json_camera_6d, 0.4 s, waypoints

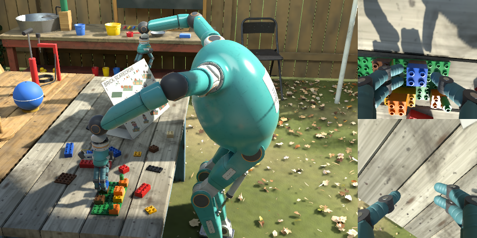R -205 -313 2371, -1 90 43, -76 27 -60, 54, tips 0 -36 146, 12 35 147, -12 35 146. L -278 236 1461, 0 92 40, 7 -40 91, 43, tips 0 30 145, 12 -30 146, -12 -30 146. Base. Camera 887, 0 -90 -43
{"right": {"position": [-0.205, -0.313, 2.371], "rotation": [0.653, 0.333, -0.680, -0.757, 0.270, -0.595], "gripper": 0.054, "thumb": [0.000, -0.036, 0.146], "index": [0.012, 0.035, 0.147], "middle": [-0.012, 0.035, 0.146]}, "left": {"position": [-0.278, 0.236, 1.461], "rotation": [-0.997, -0.033, 0.063, 0.071, -0.400, 0.914], "gripper": 0.043, "thumb": [0.000, 0.030, 0.145], "index": [0.012, -0.030, 0.146], "middle": [-0.012, -0.030, 0.146]}, "base": [0.000, 0.000, 0.000]}

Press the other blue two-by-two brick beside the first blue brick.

{"right": {"position": [-0.205, -0.313, 2.371], "rotation": [0.653, 0.333, -0.680, -0.757, 0.270, -0.595], "gripper": 0.053, "thumb": [0.000, -0.036, 0.146], "index": [0.012, 0.035, 0.147], "middle": [-0.012, 0.035, 0.146]}, "left": {"position": [-0.278, 0.225, 1.457], "rotation": [-0.997, -0.037, 0.069, 0.078, -0.391, 0.917], "gripper": 0.071, "thumb": [0.000, 0.047, 0.145], "index": [0.012, -0.045, 0.147], "middle": [-0.012, -0.045, 0.147]}, "base": [0.000, 0.000, 0.000]}
